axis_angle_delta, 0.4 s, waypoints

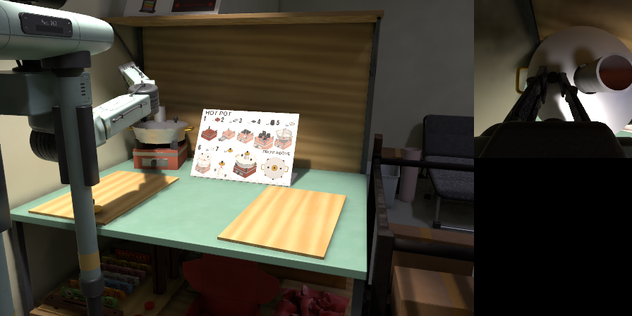R 999 180 983, 57 7 -82, 16 -99 3, 21. Base. Camera -589 -667 1242, 94 24 -25, 25 -97 1

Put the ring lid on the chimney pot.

position: 0.0 0.0 0.1; rotation: -0.96 -0.26 -0.09 0.2; gripper: 3.4
base: 0.0 0.0 0.0
